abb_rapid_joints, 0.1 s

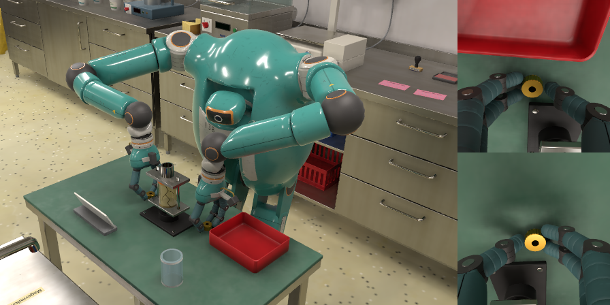R joints 73 54 -70 121 76 -80 -88, 365 -103 18, 2 12 -99, -98 18 0, 19, tips 0 -19 145, 12 17 146, -12 18 146. L joints 96 56 -97 114 -89 59 65, 393 116 19, -2 -12 -99, 98 -18 0, 25, tips 0 21 145, 12 -21 147, -12 -20 146. Torso joints 478. Base. Camera 1246 704 763, -75 -47 -46, -54 84 3
T_ROB_R: MoveAbsJ [73.0,53.6,-69.8,121.1,76.4,-80.1,-87.8], vmax, fine, tool0;
T_ROB_R: g_MoveTo 19.0;
T_ROB_R: Set_thumb [0.0,-18.7,144.7];
T_ROB_R: Set_index [11.5,16.8,145.9];
T_ROB_R: Set_middle [-11.5,18.1,145.7];
T_ROB_L: MoveAbsJ [96.0,56.4,-97.4,114.1,-88.9,59.5,65.4], vmax, fine, tool0;
T_ROB_L: g_MoveTo 24.7;
T_ROB_L: Set_thumb [0.0,21.5,145.3];
T_ROB_L: Set_index [11.5,-20.6,146.8];
T_ROB_L: Set_middle [-11.5,-20.1,146.5];
Set_torso [478.2];
Set_base [0.0,0.0,0.0];

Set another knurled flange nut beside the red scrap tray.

T_ROB_R: MoveAbsJ [73.1,53.7,-69.8,121.2,76.5,-80.1,-88.1], vmax, fine, tool0;
T_ROB_R: g_MoveTo 26.4;
T_ROB_R: Set_thumb [0.0,-22.7,144.6];
T_ROB_R: Set_index [11.5,21.4,145.9];
T_ROB_R: Set_middle [-11.5,22.1,145.7];
T_ROB_L: MoveAbsJ [97.0,57.2,-96.6,114.7,-87.6,60.5,65.1], vmax, fine, tool0;
T_ROB_L: g_MoveTo 32.3;
T_ROB_L: Set_thumb [0.0,25.4,145.5];
T_ROB_L: Set_index [11.5,-24.5,146.9];
T_ROB_L: Set_middle [-11.5,-24.3,146.5];
Set_base [0.1,-0.1,0.0];
